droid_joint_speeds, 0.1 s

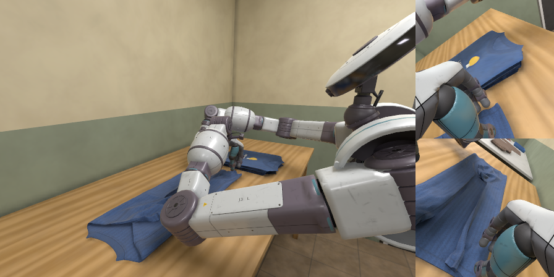R joints 115 43 -69 75 111 -82 -60, 844 -217 79, 0 0 -100, 0 100 0, 27, tips 21 34 153, 30 82 155, 6 82 154. L joints 101 14 -60 103 76 -80 -10, 634 -204 70, 0 0 -100, -2 100 0, 33, tips 21 -31 153, 30 -85 155, 6 -85 154. Torso joints 283. Base. Camera 210 677 454, 54 -81 -24, -83 -56 0

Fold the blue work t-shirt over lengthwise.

[0.00, 0.00, 0.00, 0.00, 0.00, 0.00, 0.00, 0.77, 0.000, 0.000, 0.000, 0.000, 0.000, 0.000, 0.000, 0.000, 0.000, 0.02, -0.09, -0.03, -0.08, 0.00, -0.01, -0.02, 0.72, 0.000, 0.000, 0.000, 0.000, 0.000, 0.000, 0.000, 0.000, 0.000, 0.000, 0.000, 0.000, 0.00]
